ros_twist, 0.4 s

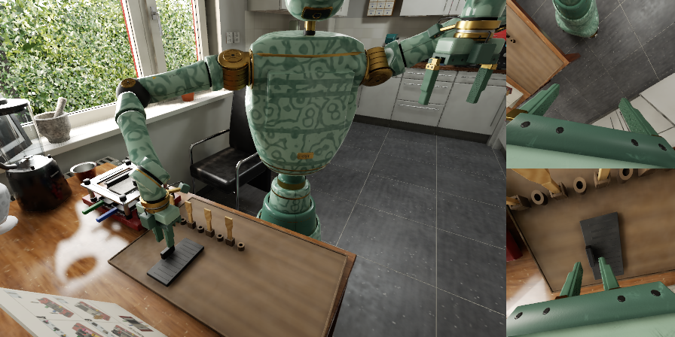R 389 -463 78, 0 -1 -100, 58 81 -1, 31. L 404 232 454, 0 0 -100, 0 100 0, 110. Base. Camera 925 -272 595, -87 9 -49, 11 99 0

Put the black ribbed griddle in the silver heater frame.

right_twist: {linear: {x: -0.002, y: -0.001, z: -0.021}, angular: {x: 0.00, y: 0.00, z: 0.00}}
right_gripper: {position: 0.031}
left_twist: {linear: {x: 0.000, y: 0.000, z: 0.000}, angular: {x: 0.00, y: 0.00, z: 0.00}}
left_gripper: {position: 0.110}
cmd_vel: {linear: {x: 0.000, y: 0.000}, angular: {z: 0.000}}
